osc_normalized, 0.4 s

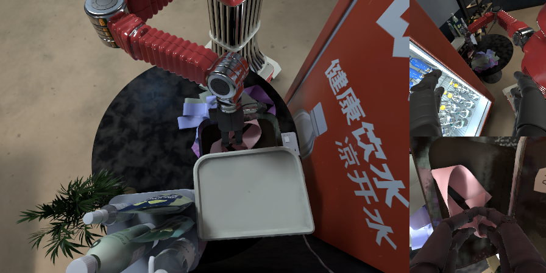R 451 -602 943, 23 -23 -94, 67 -67 33, 0, tips 19 -3 146, 18 6 148, -18 7 147, -18 -8 147. L 403 66 1338, -4 -82 -57, -89 29 -36, 126, tips 18 74 147, 18 -74 147, -18 -74 147, -18 74 147. Camera 548 -728 1557, -26 12 -96, 76 64 -12

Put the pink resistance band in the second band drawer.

[0.001, -0.010, -0.038, 0.000, 0.000, 0.000, 0.90, 0.002, -0.265, 0.110, 0.000, 0.327, 0.177, 0.000, 0.323, 0.179, 0.000, -0.318, 0.175, 0.000, 0.000, 0.000, 0.000, 0.000, 0.000, -1.00, 0.000, 0.000, 0.000, 0.000, 0.000, 0.000, 0.000, 0.000, 0.000, 0.000, 0.000, 0.000]
